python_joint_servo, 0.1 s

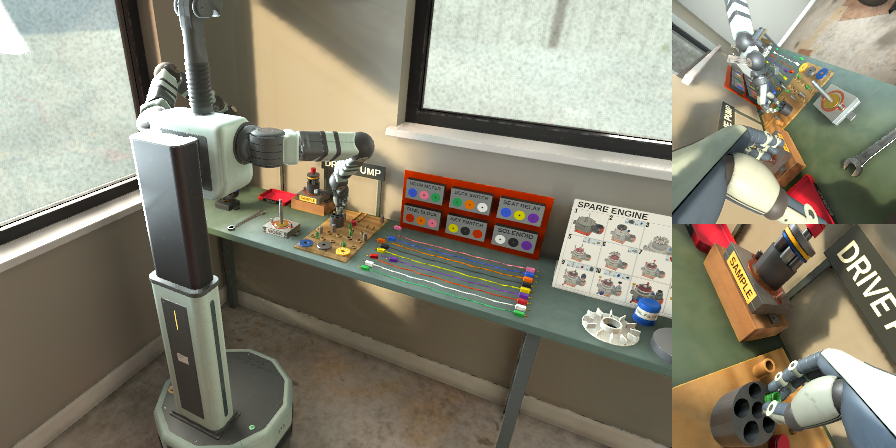R joints 86 41 54 90 16 21 -68, 562 -197 845, 4 -1 -100, 94 33 4, 10, tips 13 28 105, 20 49 106, 5 51 106, -8 34 51. L joints 124 36 24 89 4 -44 -102, 519 206 1013, 0 0 -100, -7 100 0, 81, tips 13 10 103, 18 -89 104, 3 -89 105, -11 -90 102. Torso joints 817. Base. Camera -927 -934 1638, 79 40 -46, 46 -89 2
right.servo_j([1.505, 0.714, 0.947, 1.565, 0.284, 0.372, -1.192])
right.gripper.move(0.010)
right.move_thumb(0.013, 0.028, 0.105)
right.move_index(0.020, 0.049, 0.106)
right.move_middle(0.005, 0.051, 0.106)
right.move_ring(-0.008, 0.034, 0.051)
left.servo_j([2.156, 0.623, 0.416, 1.547, 0.064, -0.764, -1.786])
left.gripper.move(0.081)
left.move_thumb(0.013, 0.010, 0.103)
left.move_index(0.018, -0.089, 0.104)
left.move_middle(0.003, -0.089, 0.105)
left.move_ring(-0.011, -0.090, 0.102)
torso.move(0.817)
base.move(0.000, 0.000, 0.000)

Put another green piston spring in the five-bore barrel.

right.gripper.move(0.020)
right.move_thumb(0.013, 0.022, 0.105)
right.move_index(0.020, 0.056, 0.106)
right.move_middle(0.005, 0.057, 0.106)
right.move_ring(-0.008, 0.034, 0.052)
